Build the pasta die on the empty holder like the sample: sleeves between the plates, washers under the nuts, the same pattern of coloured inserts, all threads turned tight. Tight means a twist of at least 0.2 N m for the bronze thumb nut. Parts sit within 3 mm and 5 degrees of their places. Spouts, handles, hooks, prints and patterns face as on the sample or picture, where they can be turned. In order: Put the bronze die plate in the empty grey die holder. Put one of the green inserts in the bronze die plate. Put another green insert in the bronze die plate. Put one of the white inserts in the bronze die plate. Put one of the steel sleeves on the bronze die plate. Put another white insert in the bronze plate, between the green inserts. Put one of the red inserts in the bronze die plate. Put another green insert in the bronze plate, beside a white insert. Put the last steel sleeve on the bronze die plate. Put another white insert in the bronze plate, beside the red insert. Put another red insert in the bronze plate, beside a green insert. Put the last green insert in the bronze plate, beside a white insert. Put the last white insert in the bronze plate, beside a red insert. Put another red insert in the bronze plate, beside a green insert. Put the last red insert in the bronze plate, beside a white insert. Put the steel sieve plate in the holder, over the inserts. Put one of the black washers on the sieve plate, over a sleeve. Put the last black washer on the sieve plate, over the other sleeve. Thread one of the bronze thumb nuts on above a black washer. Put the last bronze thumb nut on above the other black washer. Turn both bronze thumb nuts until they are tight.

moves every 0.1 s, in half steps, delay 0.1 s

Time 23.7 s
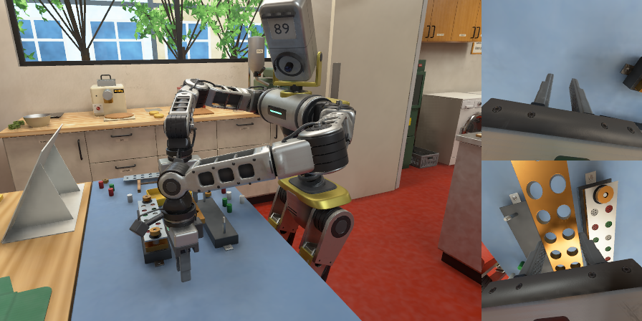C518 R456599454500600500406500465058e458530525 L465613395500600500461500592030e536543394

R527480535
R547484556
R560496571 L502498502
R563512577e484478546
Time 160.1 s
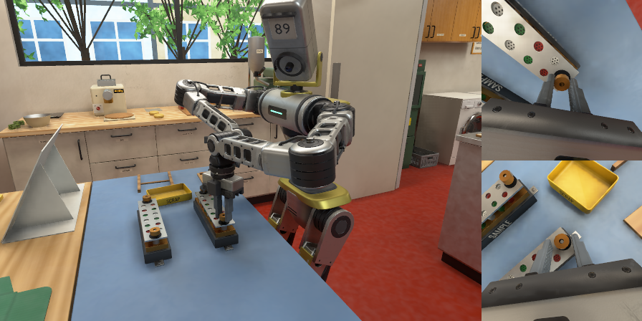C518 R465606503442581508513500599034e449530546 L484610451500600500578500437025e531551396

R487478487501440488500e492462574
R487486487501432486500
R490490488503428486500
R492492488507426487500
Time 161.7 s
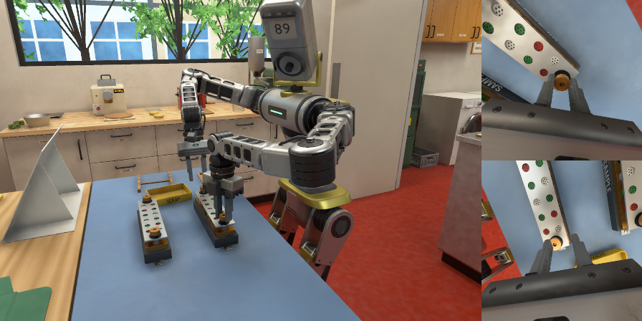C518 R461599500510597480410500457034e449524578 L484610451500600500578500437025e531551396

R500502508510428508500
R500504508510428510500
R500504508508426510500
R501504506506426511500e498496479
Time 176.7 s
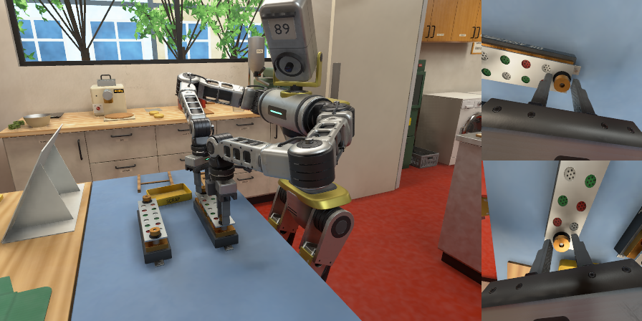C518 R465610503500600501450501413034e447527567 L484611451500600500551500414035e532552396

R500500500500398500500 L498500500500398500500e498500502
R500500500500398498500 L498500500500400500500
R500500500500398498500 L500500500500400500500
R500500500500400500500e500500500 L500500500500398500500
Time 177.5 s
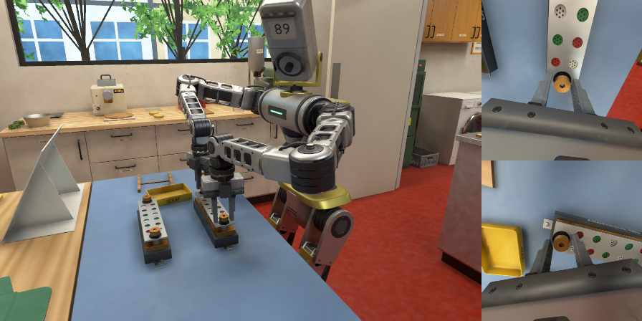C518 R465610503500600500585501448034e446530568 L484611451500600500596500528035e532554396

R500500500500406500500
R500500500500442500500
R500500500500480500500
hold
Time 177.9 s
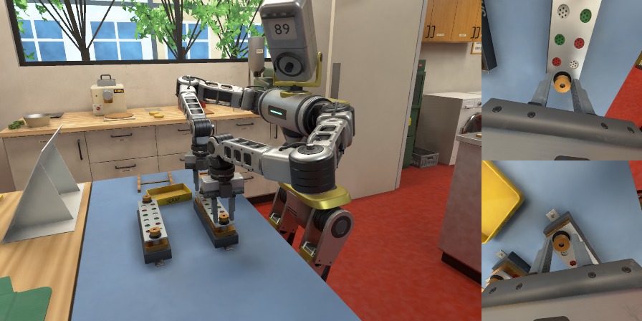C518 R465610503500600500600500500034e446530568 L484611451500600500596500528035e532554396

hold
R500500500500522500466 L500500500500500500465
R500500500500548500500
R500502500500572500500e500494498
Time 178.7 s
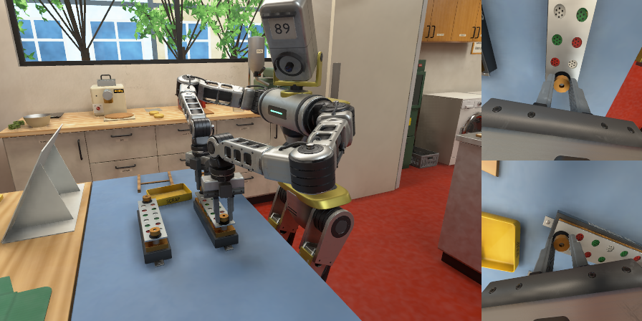C518 R465610503500600500569500428026e446529568 L485611451500600500599500517026e532553397

R500502500500600500500 L498500500500590500500
R500502500500602500500e501494496 L498500500500600500500e497488497
R500502500500602500500 L498500500500602500500
R500502500500600500500 L498500500500602500500
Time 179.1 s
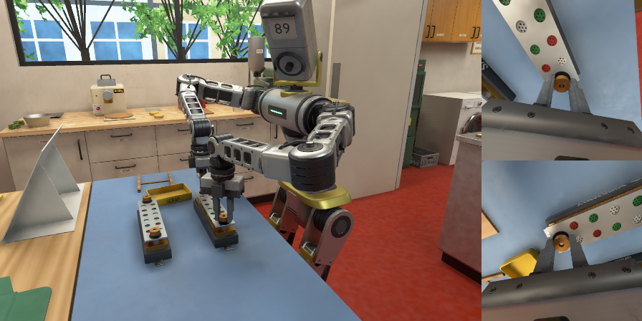C518 R465610503500600500500500400026e446528567 L485611451500600500587500451026e531551396

R500502500500600500500 L498500500500602500500
R500502500500602500500e503490495 L498500500500602500500
R500502498500602500500 L498500500500602500500
R500502498500602500500 L498500500500602500500e500490498
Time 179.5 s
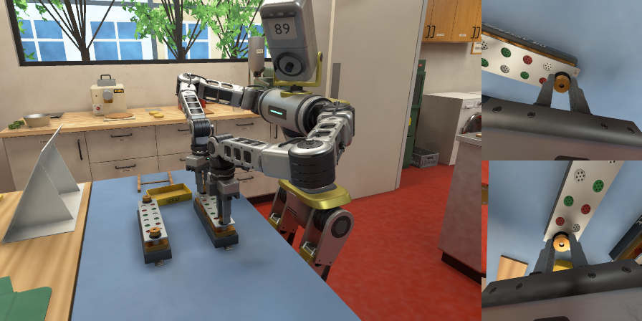C518 R465610503500600500430500429026e447527567 L485611451500600500528500404026e531551396

R500502498500602500500 L498500500500602500500
R500502498500600500500 L498500500500602498500
R500502498500600500500 L498500500500602498500
R500502498500602500500 L498500500502602500500
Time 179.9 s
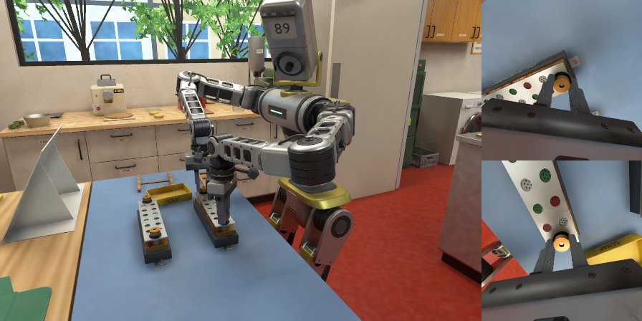C518 R465610503500600500400500497026e447526567 L485611451501600500453500412026e531550396

R500502498500602500500e503490495 L498500500502600500500e500490500
R500502498500600500500 L498500500502600500500
R500502498500600500500 L498502500500602500500
R498502498500602500500 L498502500500602500500
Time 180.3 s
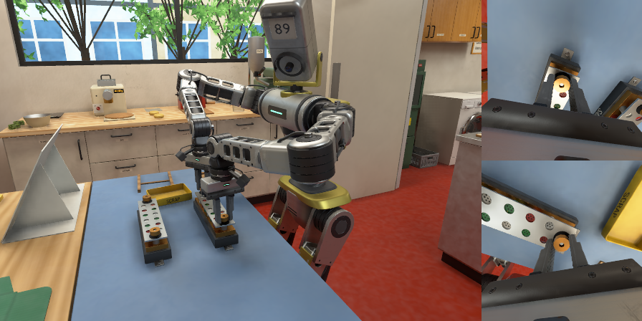C518 R465610503500600500427500568026e447524566 L485611451501600500405500469026e531548396

R498502498500602500500e504488491 L498502500500602500500
R498502500500600500500 L498502500500600498500
R498502500500600500500 L498502500500600498500
R498502500500602500500 L498502500500602500500e498492502
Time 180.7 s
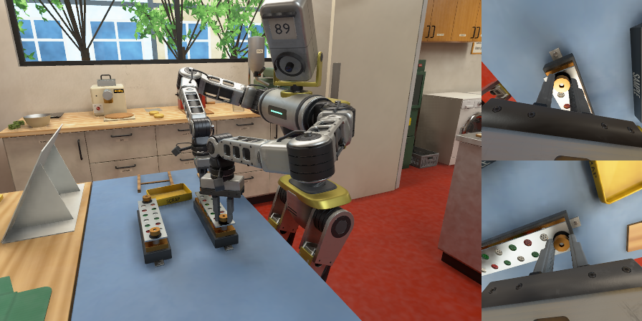C518 R465610503500600500495500600026e448522565 L485611451501600499410501544026e530548397

R498502500500602500500 L498502500500602500500
R498502500500602500500 L498502500500602500500
R498502500500594500500 L498502500500602498500
R498502500500558500500 L498502500500600498500
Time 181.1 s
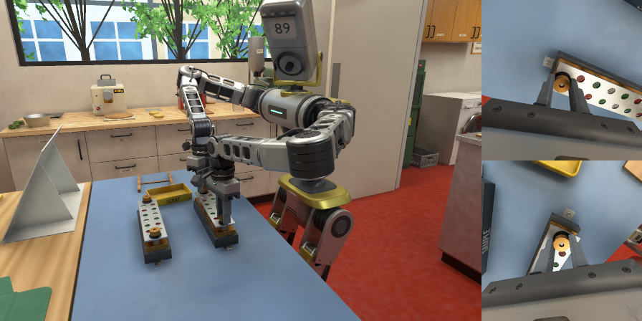C518 R465610503500600500566501575026e448521564 L485611451500600499467501595025e530547397

R498502500500520500500 L498502500500600500500e500490498
Re503494495 L498502500500602500500
L498502500500594500500
L498502500500558500500
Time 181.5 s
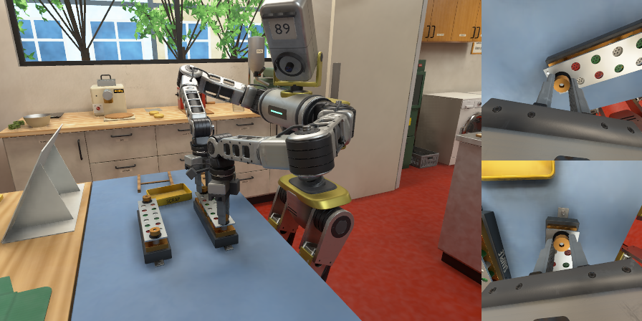C518 R465610503500600500578500563026e449519564 L485611451500600499542501591025e530545397

L498502500500520500500
hold
hold
R500502500500500500510 L498502500500478500510
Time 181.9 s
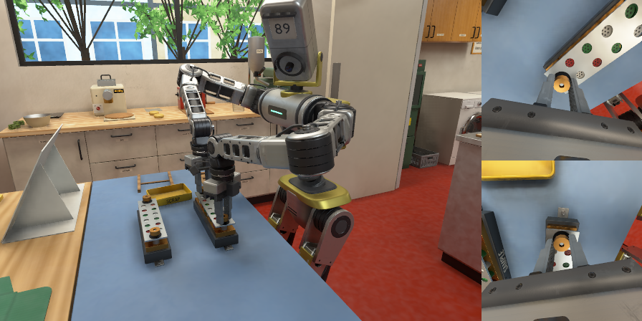C518 R465610503500600500578500563026e449519564 L485611451500600499557501582025e530545397

R500502500500500500509 L498502500500454500509
L500500500500428500500
R500500500500494500500 L502500500500408500500
R500498500500478500500 L502500500500400500500
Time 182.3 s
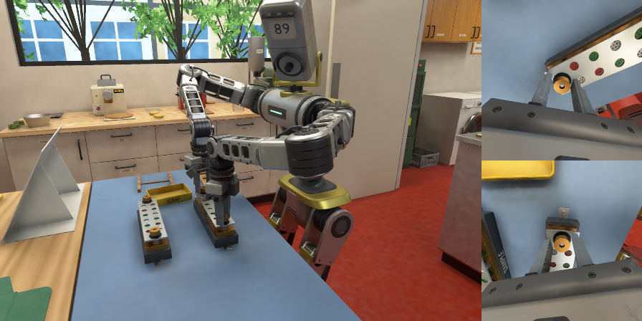C518 R465611503500600500578500563035e449520564 L484611451500600499519501598034e530546397

R500500500500456500500 L500500500500398500500
R500500500500430500500 L500500500500398500500e500498500
R500500500500410500500 L500500500500400500500
R500500500500400500500 L500500500500400500500
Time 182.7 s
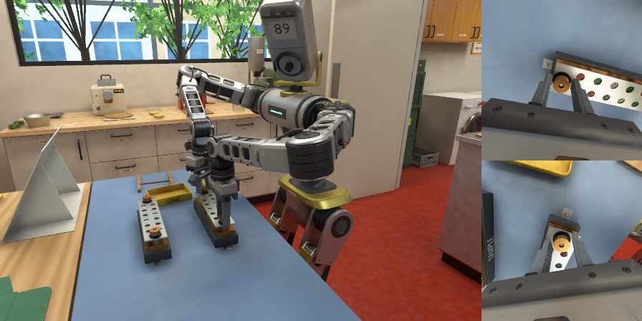C518 R465611503500600500545500589035e448521565 L484611451501600500445501583034e530546397

R500500500500398500500 L500502500498398500500
R498500500500400500500 L500500500498398500500
R500502500500400500500e500502502 L500500500500400502500
R500500500500398500500 L500500500500400502500e502500498
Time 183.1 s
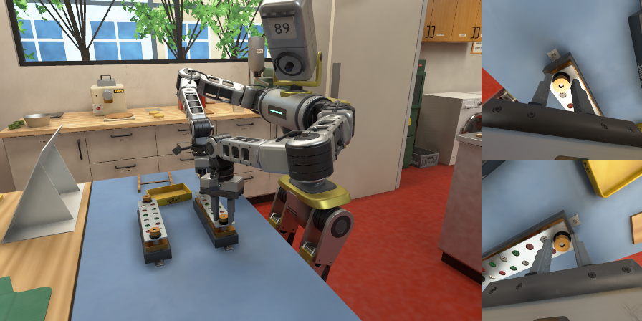C518 R465611503500600500471500596035e448523566 L484611451501600500402501521034e531548397

R500498500500398500500 L500500500500398500500
R500500500500400500500 L500500500500398500500
R500500500500400500500 L500500500500400500500
R500500500500400500500 L500500500500400500500
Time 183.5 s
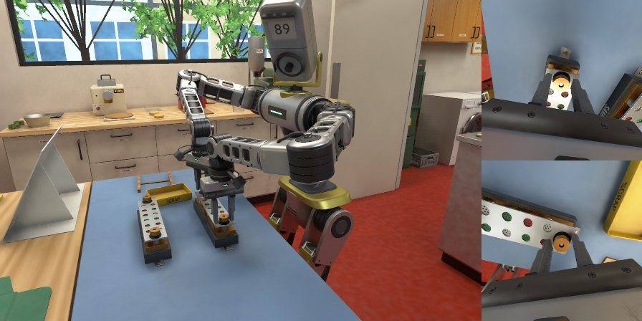C518 R465611503500600500412500548035e447525566 L484611451501600500415501447034e531549396

R500502500500398500500e498504502 L500500500500398500500
R500500500500398500500 L500500500500398500500
R500500500500400500500 L500500500500400500500
R500500500500400498500 L500500500498400500500e500498498
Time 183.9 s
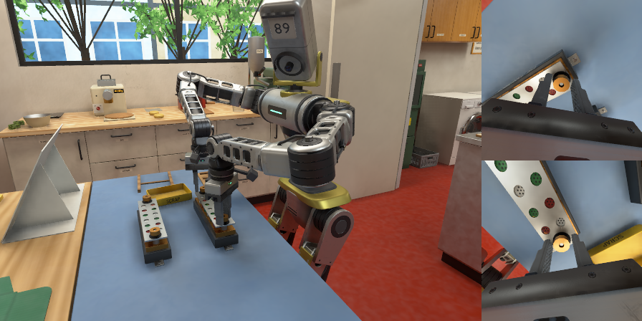C518 R465611503500600500404500473035e447527567 L484611451501600501477501403034e531551396

R500500500500398498500 L500500500498400500500
R500500500500398500500e500502500 L500500500500400500500
R500500500500400500500 L500500500500398502500
R500500500500400500500 L500500500498398502500
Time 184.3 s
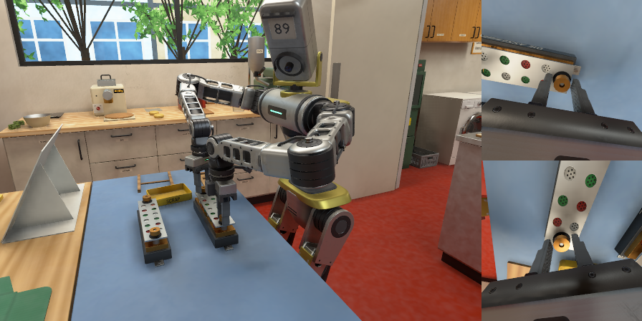C518 R465611503500600501450500413035e447528567 L484611451500600500551500414034e532551396

R500500500500400500500e500500502 L500502500500398500500
R500500500500398500500 L500500500500400500500
R500500498500398500500 L500500500500400500500
R500500500500400498500 L500500500500398500500e500500500
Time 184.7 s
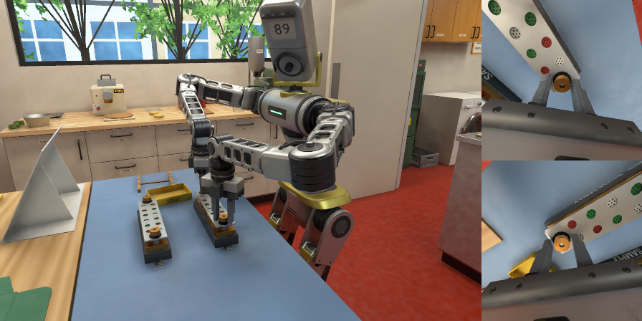C518 R465611503500600500525500403035e446529567 L484611451500600500596500474034e532553396

R500500502500400498500 L500500500500406500500
R500500500500398500500e500500500 L500500500500442500500
R500500500500398500500 L500502500500480500500
R500500500500400500500
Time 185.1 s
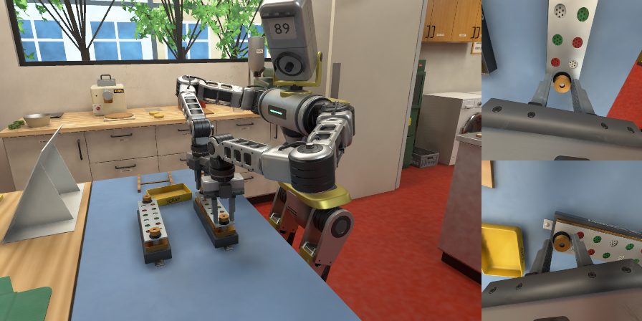C518 R465611503500600500585500448035e446529568 L484611451500600500596500528034e532553397

R500502500500406500500
R500500500500442500500
R500500500500480500500
R500500500
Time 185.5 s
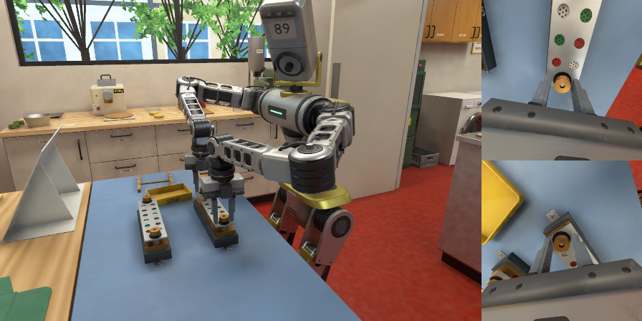C518 R465611503500600500600500500035e446531568 L484611451500600500596500528034e532553397

hold
R500500500500504500465 L500498500500504500465
R500500500500522500500e500494498 L500498500500522500500
R500500500500546500500 L500500500500544500500
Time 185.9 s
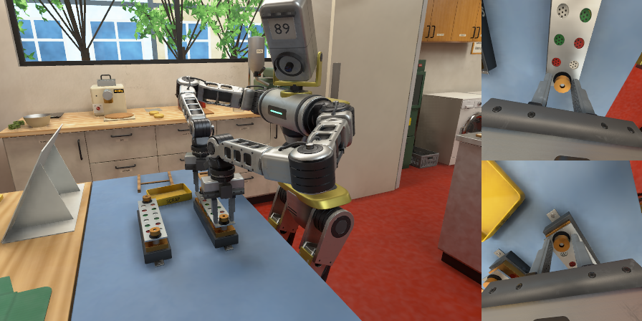C518 R465611503500600500600500497026e446530568 L485611451500600500597500525026e532553396

R500500500500572500500 L498500500500570500500
R500500500500590500500e502492498 L498500500500590500500
R500500500500598500500 L498500500500600500500
R500500500500600500500 L498500500500602500500e498488500
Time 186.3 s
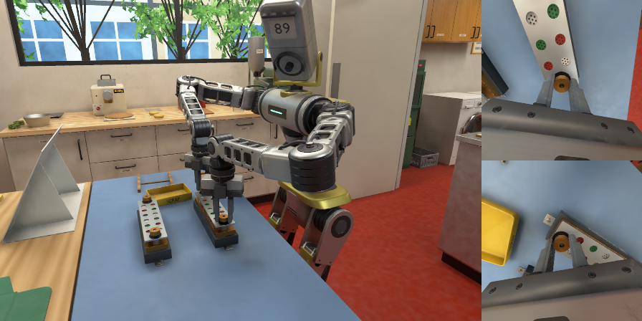C518 R465611503500600500582500443026e446529568 L485611451500600500595500469026e532553396

R500500500500602500500 L498500500500602500500
R500500500500602500500 L498500500500602500500
R500500500500602500500 L498500500500600500500
R500500500500600500500e500494498 L498500500500600498500
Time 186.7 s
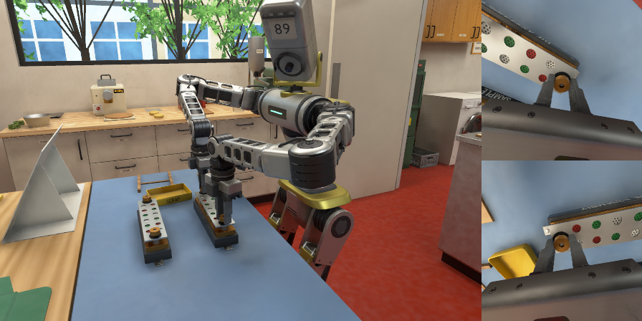C518 R465611503500600500519500402026e446529568 L485611451500600500546500411026e531551396

R500500500502600500500 L498500500500602498500
R500500500502602500500 L498500500500602500500
R500500500500602500500e503492497 L498500500502602500500
R500500500500600500500 L498500500502602500500
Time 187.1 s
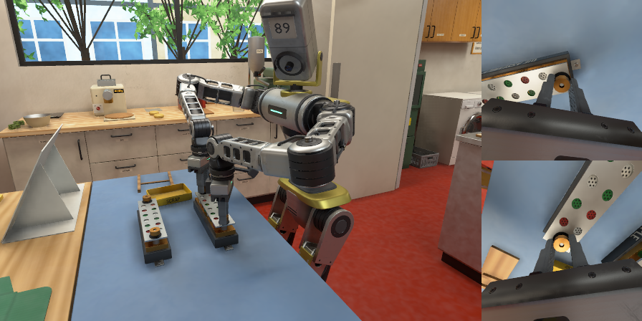C518 R465611503500600500445500417026e447527567 L485611451501600500471500404026e531550396

R500500500500600500500 L498500500502602500500e498492502
R500500500500602500500 L498500500500600500500
R500500500500602500500 L498500500500600500500
R500500500500602500500e503492495 L498500500500602500500
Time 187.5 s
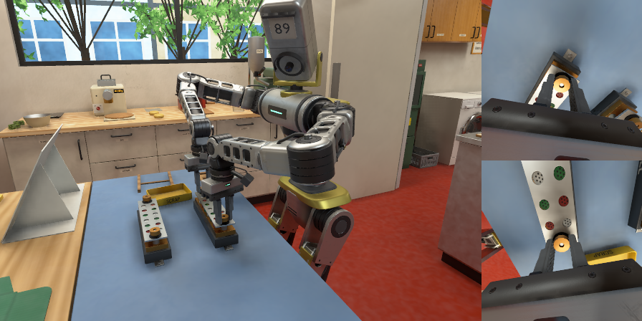C518 R465611503500600500402500479026e447527567 L485611451500600500413500451026e531549396

R500500498500602500500 L498500500500602498500
R500500498500600500500 L498500500500602498500e498492500
R500500500500600500500 L498500500500602498500
R500500500500602500500 L498500500500600498500
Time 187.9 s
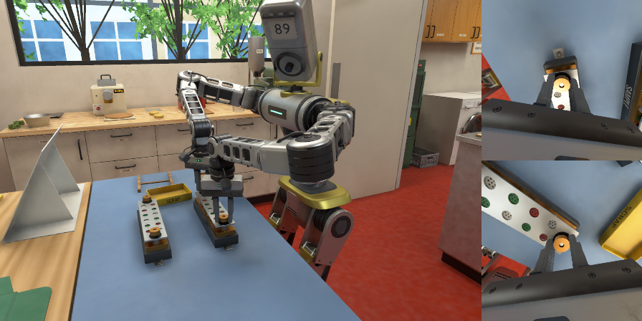C518 R465611503500600500421500561026e447525566 L485612451501600499407501536026e530548397

R500500500500602500500e503490495 L498500500500600498500
R500500500500600500500 L498500500500602500500
R500500500500600500500 L498500500500602500500e500490498
R500500500500602500500 L498500500500602500500
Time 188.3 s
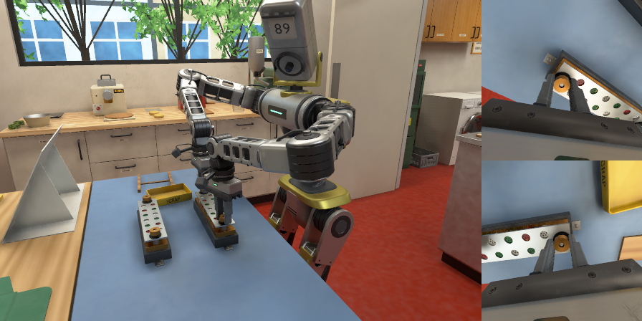C518 R465611503500600500476500597026e448523565 L485612451501600499450501586026e530547397

R498500500500602500500e504490493 L498500500500602500500
R498500500500600500500 L498500500500600500500
R500500500500602500500 L498500500500600500500
R500500500500594500500 L498500500500594500500
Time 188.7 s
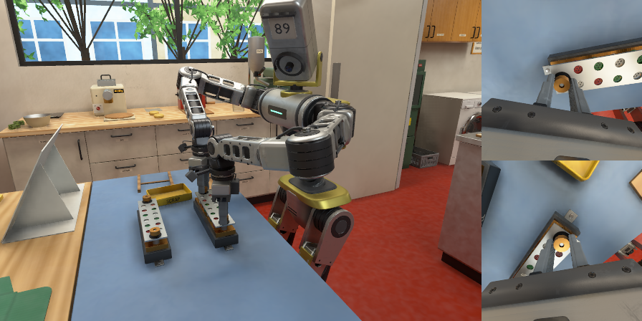C518 R465611503500600500551500586026e448521565 L485612451500600499524501597026e530546397

R500500500500558500500 L498500500500560500500
R500500500500520500500
hold
hold
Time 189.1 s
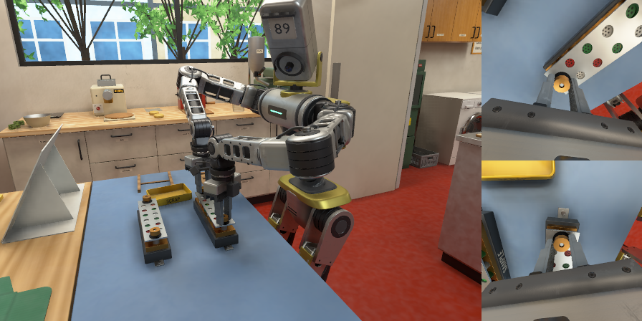C518 R465611503500600500578500563026e448521564 L485612451500600499557501582026e530546397

R500500500500500500510 L498500500500476500510
R500500500500500500509 L498500500500450500509e495496503
Re503494497 L500502500500424500500
R500500500500496500500 L500500500500406500500
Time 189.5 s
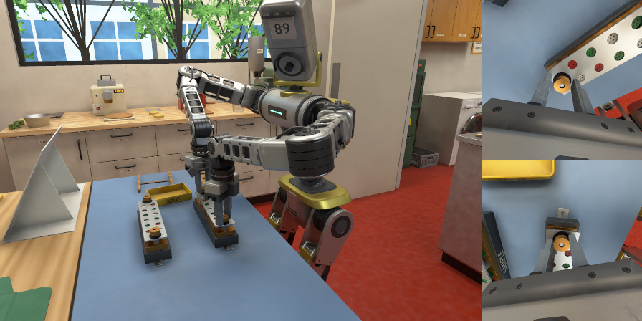C518 R465611503500600500578500563026e449521564 L484612451500600499534501594035e530545397

R500500500500478500500 L502500500500398500500
R500500500500454500500 L500500500500394500500
R500500500500424500500 L500500500500394500500
R500500500500404500500 L500500500500396500500e500502500
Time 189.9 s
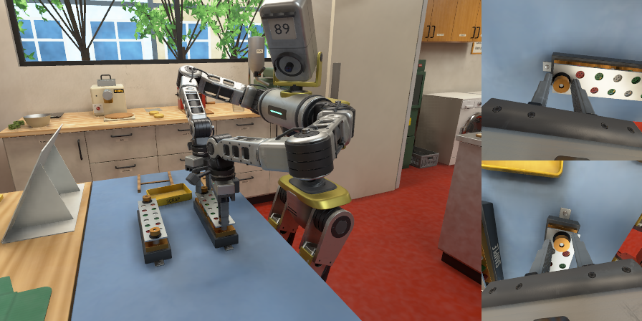C518 R465611503500600500559500581035e448522565 L484612451501600499458501591035e530547397

R498500500500396500500 L500500500500396500500
R498500500500392500500 L500500500500394502500
R500502500500392500500e500504502 L500500500500394502500
R500500500500394500500 L502500500500396500500e502502498
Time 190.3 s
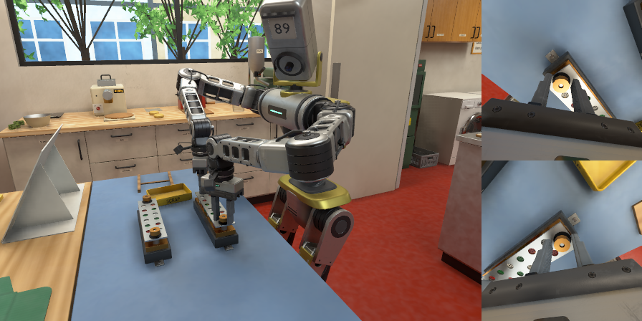C518 R465611503500600500483500599035e448524565 L484612451500600499405501533035e531548397

R500498500500394500500 L502500500500396500500
R500500500500392500500 L500500500500394500500
R500502500500392500500 L500502500500394500500
R500500500500394500500 L500500500500394500500
